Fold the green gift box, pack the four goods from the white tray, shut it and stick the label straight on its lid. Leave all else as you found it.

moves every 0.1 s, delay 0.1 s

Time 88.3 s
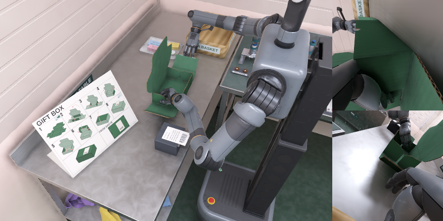C548 R540770612498600495458494410080t516498624i528594625m506595625r483595621e599696573 L494769512425560528466501406000t515460623i524447624m506447625r487447621e538723391

R492484479495500502500e520501503
R492487477489500505500t500503500i500498500m500498500r500498500
R491489476486500506500t500503500i500498500m500498500r500497500
R491488475487500506500r500498500
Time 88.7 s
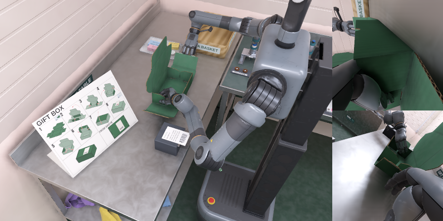C548 R537764602494599488457487410072t517502624i527590625m506590625r484590621e607698573 L494769512425560528466501406000t515460623i524447624m506447625r487447621e538723391

R489484475489500506500t500503500
R489481474490500505500t500504500i500497500m500498500
R488480472492500504500t501513500i499492500m500496499
R488483471493500503500t501521499i499487500m500493499
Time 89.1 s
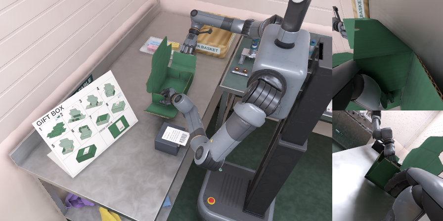C548 R533757591486595472459468414066t517505624i527588625m506588625r484588621e611700572 L494769512425560528466501406000t515460622i524447624m506447625r487448621e538723391

R487486470494500502500t500497500i500502500m500502500
R486488468495500502500m500506501e507504498
R485492467497500501500i501509500m500508501
R485497467498500501500t500496499i500502500m500504500r500498500
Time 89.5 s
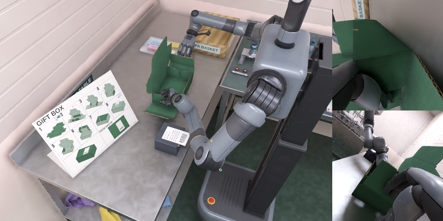C548 R528750577482591464461460417057t517511624i527584625m506585625r484588621e615702571 L494769512425560528466501406000t515460623i524446624m506447624r487448621e538723391

R486503467i500502500m500500499r500499500
R487508469500500500500t500499500i500500499m500499500r500499500
R488515473503500500500t500501500i500500499r500498500
R489520479507501500500t500507500i500496500m500498500r500495500
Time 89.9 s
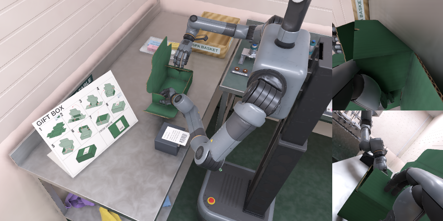C548 R522750563482591462461458418063t517507624i527585625m506588624r484587621e616706568 L494769512425560528466501406000t515460623i524447624m506447625r487448621e539723391

R491521486511501502500t501519499i499492500m500495500
R492520492515502503500t502529496i499485499m500491499r500495500
R493518497517502504500t502530494i499482498m500489499r501494500
R493516499518501506500t501520495i499486498
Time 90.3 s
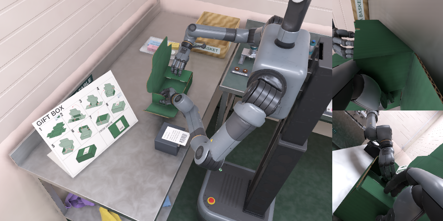C548 R518759557479595477460470413044t517520623i526578624m506583624r484583621e618708566 L494769512425560527466500406000t515460623i524447624m506447625r487448621e538723391

R493516499517500507500t502520495i499484497m500490499r501494500
R493516500515500509500t502517495i499487497m500491499r501490500
R493515501514499510500t502518495 Li498521489
R494514503512499509500t502520493i499490498m500493499r501492500
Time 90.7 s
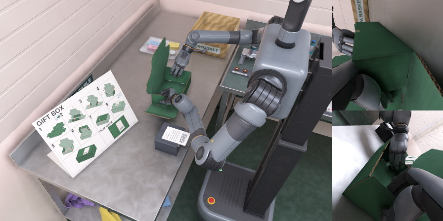C548 R516764558469595502461489408018t517532621i525563622m506571623r485575621e623709566 L494769511425560527466500406000t516460622i524446624m506448624r487449620e539723391

R494515505510499507500t502520493i499489498m500494499r500495500
R494515507508499506500t502521493i499487497m500494499r500495500
R494514509506499504500t502519493i499484495m500495499r500496500
R493512510503500503500t503519493i499483495m500495499r500496500
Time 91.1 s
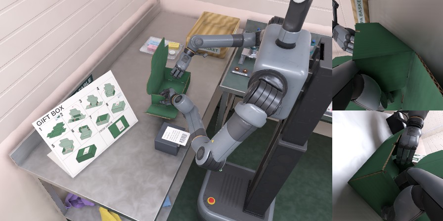C548 R514766560457589515463498407009t517538619i525563623m506564622r486566621e626710564 L494769511424560527467500406000t516460622i524446624m506448624r487449620e539724391

R492511512501500502500t503519492i499482494m500493498r500495498
R492512514501500501500t504520491i499484495m500494499r500494498
R493511514t505522490i499482494m500493499
hold
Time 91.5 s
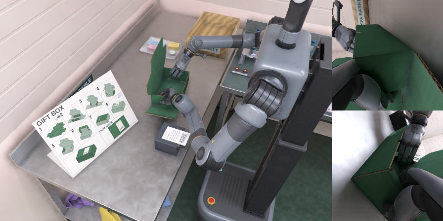C548 R512767562453587517465499406004t516542619i525561623m506563622r486565621e625710564 L494769511424560526468500405000t516460622i524446624m506448624r487450620e539724392

R498511511501502499500 L499509501
hold
hold
R498511512498501500500
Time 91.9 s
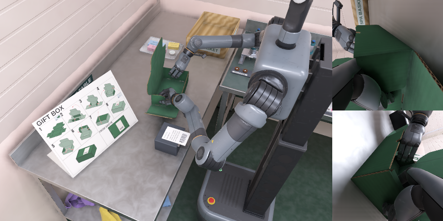C548 R512767562453586517465499406003t516543619i525561624m506564623r486565621e625710564 L494769511424560525468500405000t516460622i524445624m506448624r487450620e539724392

R498510512495502502500
R498509512492502503500
R498508513490502503500 L499509500
R498507512491502503500 Li498522489r500501500
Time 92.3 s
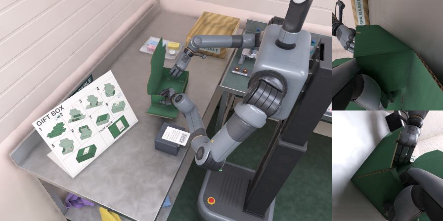C548 R512767563450586510465491407003t516543619i525561624m506564624r486567622e626711563 L494769511424560525468500405000t516460622i524445624m506448624r487450620e539724392

R498507511493502502500
R497506510496502501500e496500500 L499509499
R497506510
Ri498481492m500490496r501491497
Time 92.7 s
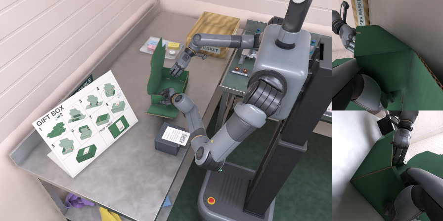C548 R512767563447585501466479408003t515544619i525561624m506565624r485569622e625712562 L494769511425560526468500405000t516460622i524445624m506448624r487449621e539723392

R498506510500502500500
hold
hold
R498506508504503502500
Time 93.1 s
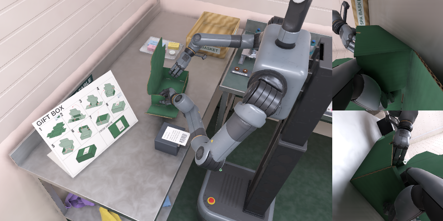C548 R512767563447585500466479408003t515544619i525561624m506566624r485569622e625712562 L494769511425560526468500405000t516460622i524445624m506448624r487449621e539723392

R498507506508503505500
R499509504511503508500
R499510503513503509500
R499511502514503510500
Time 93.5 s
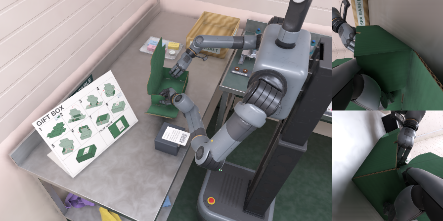C548 R512767563441580509466486407003t515544619i525561624m506565624r486568622e629713561 L494769511425560526468500405000t516460622i524445624m506448624r487449621e539723392

R499512501514502509500t506521489r500493498
R499513501510502506500
R499514502506501504500
R499517502r500494498 L499509499t504466482i498523488m500510494r500502499
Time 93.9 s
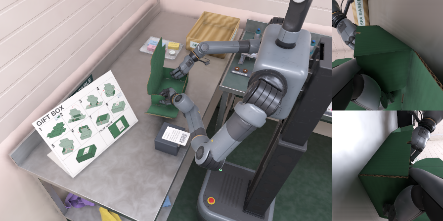C548 R512768562432569525464498407003t515542620i525560623m506563624r486565621e635714558 L494769511425560526468500405000t516460622i524445624m506448624r487450621e539723392

R499520502502500500500
R499521503
hold
hold
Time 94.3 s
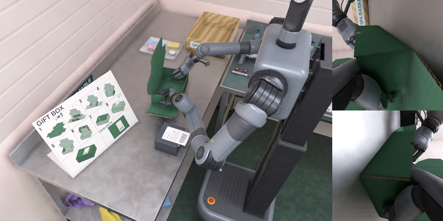C548 R512768562431567527464500407003t514541620i525559623m506562623r486563620e635714557 L494769511425561525468500405000t516460622i524445624m506448624r487450621e539723392

R499522503t506522490i499485495m500495498
R499524503t505515494i499489497m500497499r500497499
R499524504t505508498i499494499m500499500r500499500 L499509501
R499522504t505503499i500497499m500501500
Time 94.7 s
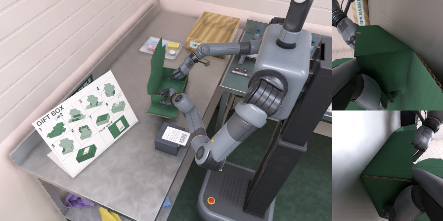C548 R512768562431567527463500407004t513540620i525559623m506562623r486563620e635715557 L494769511425561525468500405000t515460622i524445624m506448624r487450621e539723392

R499515504t504501501i500499500m500502501
R500507505t503499501m500503501
R499505505t502501501m500500501
Rt501500500
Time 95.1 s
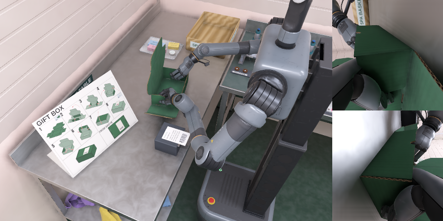C548 R512769562433569527463501407008t516537622i525560624m506563624r486563621e635714558 L494769511425561525468500405000t515460622i524445624m506448624r487450620e539723392

R500506504501500503500m500499500r500501500
hold
Rt500499500i500499500
R500507504t501502500i500497500m500499500
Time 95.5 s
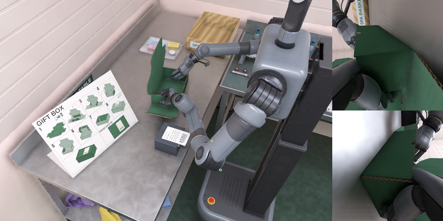C548 R512768562432568528463501407009t517536622i525560624m506563624r486564621e636714557 L494769511425561526468500405000t515460622i524445624m506448624r487450620e539723392

R499513503t502513496i499491498m500496499r500498500
R498519502t503525489i499483494m500492497r500497499
R498519502t504531484i498481491m500491496r500496499
Rr500496499
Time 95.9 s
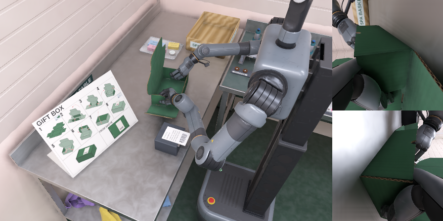C548 R512769562432568528462501407004t516538622i524558624m506560623r486562620e635715557 L494769511425561525468500405000t515460622i524445624m506448624r487450620e539723392

Rt506531484i498481491m500492497
Rt506531484 L499509500r500501500
R499518502
Rr500496499
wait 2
R499521503t505525488i499485494m500494498r500497499
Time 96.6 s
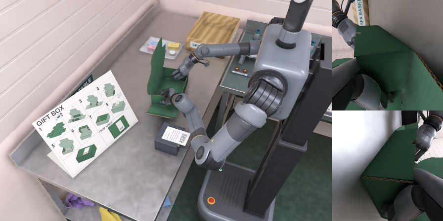C548 R512769562433569528462501407004t516538622i524557624m506559623r486561620e635715557 L494769511425561525468500405000t515460622i524445624m506448624r487449621e539723392

R499524503t504519493i499489496m500496499r500498500
Rt503511497i499493498m500499500r500499500
R499523503t503508498i500495499
R499515503t503506499i500497499m500501500
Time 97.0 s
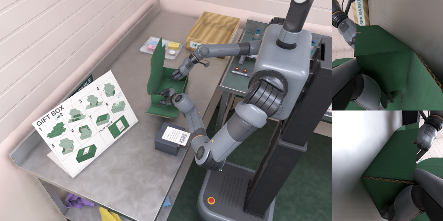C548 R511770561433569528462501407005t515537622i524557624m506560624r486561621e635715557 L494769511425561525468500405000t515460622i524445624m506448624r487449621e539723392

R499507503t503504499i500498499
R499506503t503503499i500499499r500500501
R499506503t502502499 Lt507466481i498521489r500505498
R499506503500499503500i500499500m500501501
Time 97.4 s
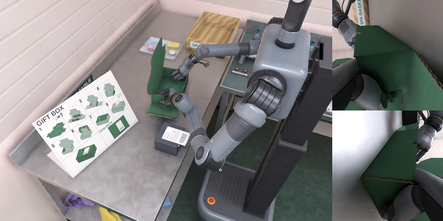C548 R511769561433568528463501407007t516535623i525558624m506561624r486561621e635715557 L494769511425561526468500405000t515460622i524445624m506448624r487450621e539723392

Rt501502500r500498499
Rt500501500
Rt500503500 L499509499t505469484i498519491m500510495
R501505503t501508498i500496499m500498499 L498505499t504474488i499516493m500508496r500503499
R502503503500500502500t501514496i499493498m500497499 L497502500t503477490i499514494m500507496
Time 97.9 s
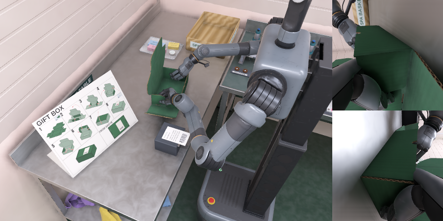C548 R511769561432568528463501407009t516535623i524558624m506562625r486560621e635715557 L494769511425560526468500405000t516460622i524445624m506448624r487450621e539723392

R505503502t501514495m500497498 L496501501t503480492i499513495m500506497r500502499
R509503501500501502500t501514495i499492497m500496499r500498499 L496501502t502481493i499512495
R511504499m500497499 L495502503t502483493i499511495m500506497
R511504498500501501500 L494502503t502484494i499510496
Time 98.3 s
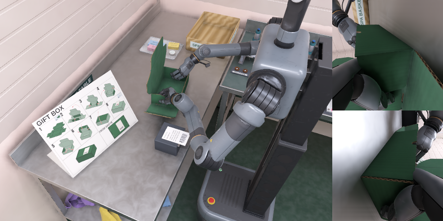C548 R513769562432568529461501408006t515536623i524557624m506559623r486560621e638715556 L493768512424560527467500406000t516460623i524445625m506448625r487450621e539723392

R511504498m500499500 L493503503m500506497
R510504497499500501500 L493504503t501485494
R508506497m500499500 L494507502i499509497m500506497
R507508497499498502500i500495499 L494510500t501485495i499508497
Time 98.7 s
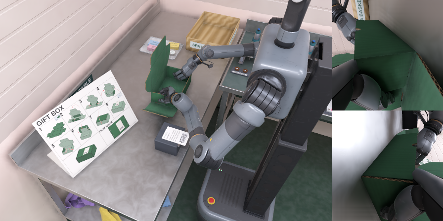C548 R517769561434568532457501410006t515534623i524555623m506558623r486559620e642715554 L493768514424559528465500406000t516460623i524446624m506447625r487448621e538723393

L494510499t502485495
Ri500496499
hold
hold
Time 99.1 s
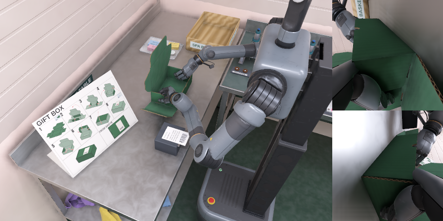C548 R518769561435568533456501410006t515533624i524554624m506557623r486559620e642715554 L493769514425559528465501406000t516461623i524446624m506447625r487448621e538723394

Rt503517494 Lt501493498i500503499m500503499r500502499
Lt500499500i500501500m500501500r500501500
L494509498t500501500i500499500m500499500r500499500
Lt500501500i500498500m500498500r500498500
Lt500502500i500497500m500497500r500497500
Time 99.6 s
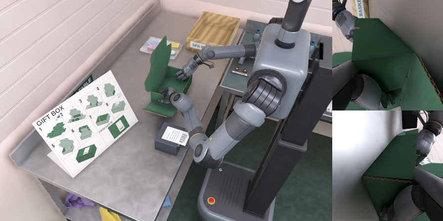C548 R518769561435569532456501410006t515533623i524554624m506557623r486559620e642715554 L492769514425560528466501406001t515463624i524445625m506446625r487447622e538723394

Lt500502500i500497500m500497500r500497500
Lt501507500i501494500m500492500r499490500
Lt502508500i501494500r499492499
Ri500497499 Lt502508499r499493499
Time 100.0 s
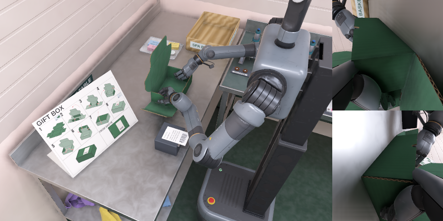C548 R517769561435569532456501410006t515533623i524554624m506557623r486559620e642715554 L492769514425561527466500406010t516467624i525440624m506441625r486441622e537723394

Lt502506499
Lr500499500
hold
L498499498t500508500i501493500m500493499r499493500
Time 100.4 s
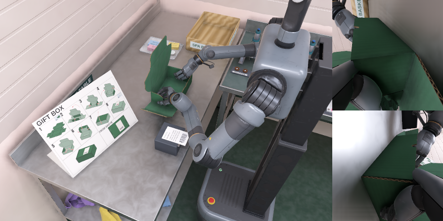C548 R518769561435569532456501410006t515533623i524554624m506557623r486559620e642715554 L492769514425561527466500406021t518474623i525437625m506437625r486436621e537723394

L502486497t500514500i501487500m500487499r499489500
Rt503518494 L506471496501500502500t500521499i502483500m500483499r499485500
Rt503516495i500495498 L510461494500500499500t499517500i502482500m500482500r499486501
Rm500498499 L508465490498499495500t499514500i502482500m500482500r499484501
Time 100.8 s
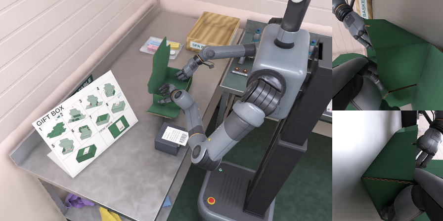C548 R518769560434568531458500409005t515535623i524556624m506558624r486559620e642714554 L494761512425560527466500406051t518490623i526423625m506423624r485424621e536721391

L503476485496499488500t499509501i501485500m500485500r498483500
L499484480494499484500
L498487479494499483500
L499488479494499482500
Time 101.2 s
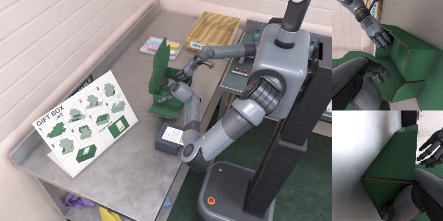C548 R518769560434568530459500409005t515536623i524556624m506558623r486559620e642714554 L496751504436574523467500406079t517502623i528406625m506406624r483406621e526711384

L499488479494499482500
L498488479494499482500e480462487
L498488479494499482500
L496490478494499482500
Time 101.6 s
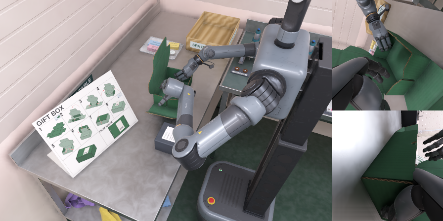C548 R518769560434568530459500409005t515536623i524556624m506558623r486560620e642714554 L496746494458589515468501405080t517502623i528405625m506405624r483405621e517696377

L493493475494499483500
L487498470495499484500
L481505465497500486500
L476511461498500487500
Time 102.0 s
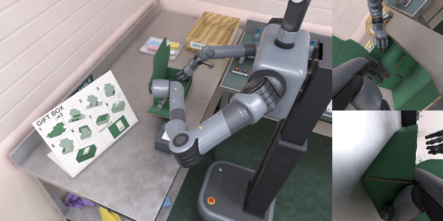C548 R518769560434568530459500409005t515536623i524556624m506558624r486560620e642714554 L493745482480598507469501405080t517502623i528405625m506405624r483405621e514682372

L473514458498500488500
L475514460499500489500
L479511467499500490500
L486507478499500493500
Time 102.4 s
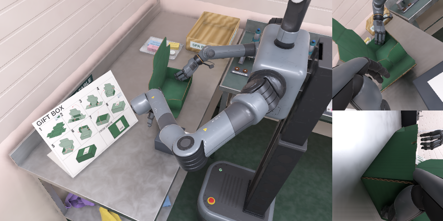C548 R518769560434568530459500409005t515536623i524556624m506558623r486560620e642714554 L483750464497600506469505405080t517502623i528405625m506405624r483405621e516678366

L494504491
hold
hold
hold
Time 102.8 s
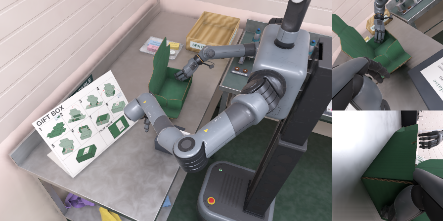C548 R518769560434568530459500409005t515536623i524556624m506558624r486560620e642714555 L481752460501600505469505405080t517502623i528405625m506405624r483405621e517678365

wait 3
L499501502
hold
L500500501
hold
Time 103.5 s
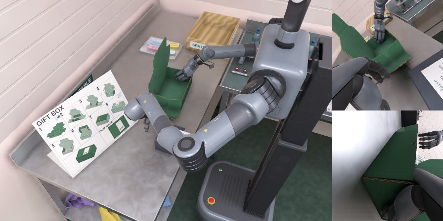C548 R518769560434568530459500409005t515536623i524556624m506558624r486560620e642714555 L481752460501600505469505405080t517502623i528405625m506405624r483405621e517678366

R501506501501500502500t505522491i499490496m500496498r500498500
R499503502501501502500t506524490i499489496m500495498
R498502501500503502500t506525490i499488496m500494498
R498502500501505502500r500497499
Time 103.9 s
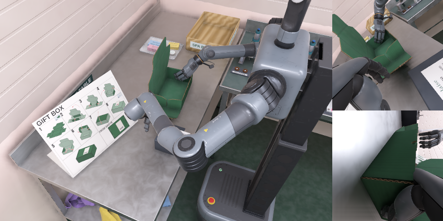C548 R517769560434569531458500409004t515536623i524556624m506558623r486560621e642715554 L481752460501600505469505405080t517502623i528405625m506405624r483405621e517678365

R498503499501507502500i499488495
R498503499501507502500
R499504500501505502500
R500506500
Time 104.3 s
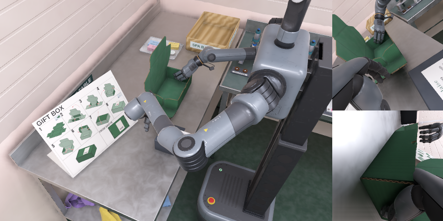C548 R517769560436568537450500413004t515536623i524556624m506558624r486559621e643718550 L481752460501600505469505405080t517502623i528405625m506405624r483405621e517678366

R500508501
hold
hold
Rt506529487i499487495m500493497r500496499 L495515496500501499500
